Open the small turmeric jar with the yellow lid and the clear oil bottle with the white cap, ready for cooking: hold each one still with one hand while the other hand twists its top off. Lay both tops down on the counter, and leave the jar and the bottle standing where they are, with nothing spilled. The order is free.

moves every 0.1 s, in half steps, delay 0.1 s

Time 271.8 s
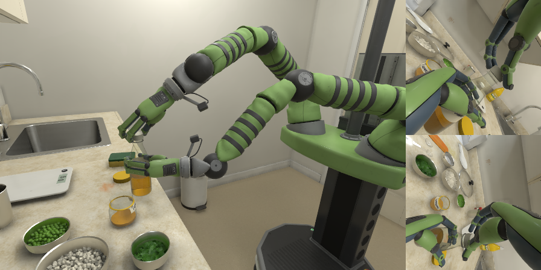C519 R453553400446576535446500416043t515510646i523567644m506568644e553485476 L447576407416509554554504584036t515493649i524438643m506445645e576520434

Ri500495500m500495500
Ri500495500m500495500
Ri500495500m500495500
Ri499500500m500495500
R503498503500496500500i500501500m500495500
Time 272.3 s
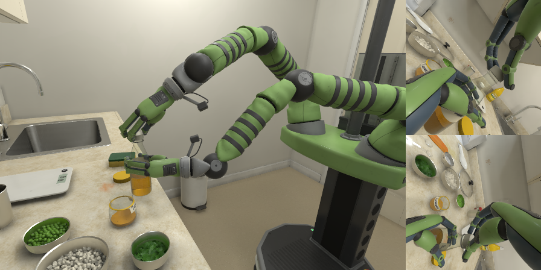C519 R453553400446576535446500416037t515509646i524562644m506561644e553485476 L447576407416508553554504584036t515493649i524438643m506445645e576520434

R504500506500478500500t500503500i500497499m500500499
R505500509500458500500t500509501i499493498m500498498
R505500513500438500500t501513501i499491497m500497497
R507500514501426498500t500514501i499490497m500495498
R504500515500422500500t500514501i499489497m500494498
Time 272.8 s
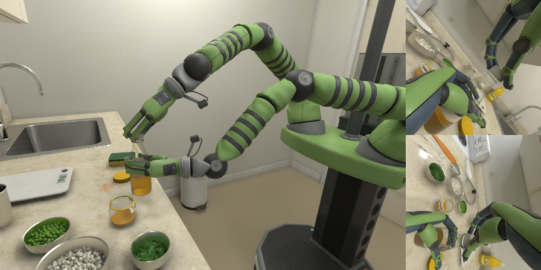C519 R453553400438576519472501404033t515513646i523561644m506561643e549480487 L447576407416508553554504584036t515493649i524438643m506445645e576520434

R502500514498424499500
R500498513498428499500
R499498513498428499500
R496498514500426500500
R493496515500424500500
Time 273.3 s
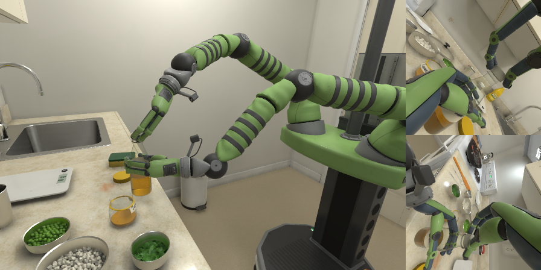C519 R454553400436577490517501401032t515513646i524560644m506560643e535489507 L447576407416509553554504584036t515493649i524438643m506445645e576520434

R492496514498424499500
R492496514498424499500
R491498511498430499500
R493498510498440499500
R496500505498460499500
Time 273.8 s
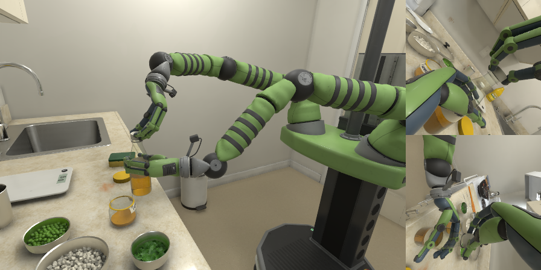C519 R453552401451577458565500424032t515513647i524561644m506560643e523515512 L447576408416509553554504584036t515493649i524438643m506445645e576520434

hold
hold
R502500501
hold
hold
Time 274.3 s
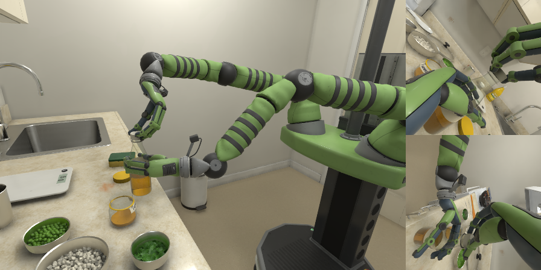C519 R453552401456577453572499431032t515513647i524561644m506560644e523517509 L447576408416509554554504584036t515493649i524438643m506445645e576520434

hold
R500496500
R500494500
R500492500
R500490500
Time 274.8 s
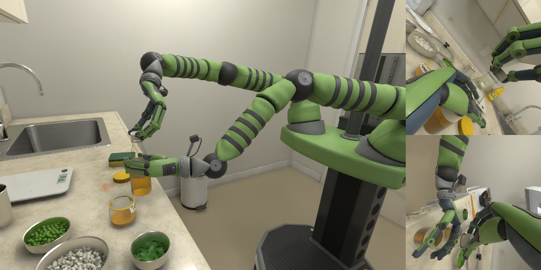C519 R453552401456577453572499431032t515514647i524561644m506560644e523517509 L447576408416509554554504584036t515493649i524438643m506445645e576520434

R500488500
R502486501
R502484501
R502480501t501511501i498489496m500495499
R502470501
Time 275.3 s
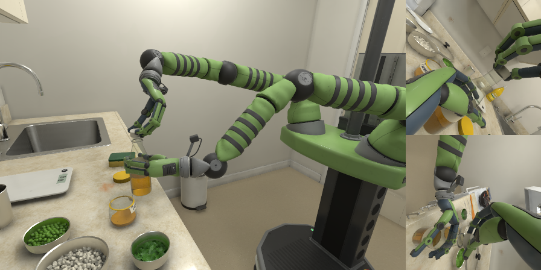C519 R453550401456577453572500431032t515514647i524560644m506561644e524516508 L447576408416509554554504584036t515493649i524438643m506445645e576520434

R502464501
R503470499
hold
hold
hold
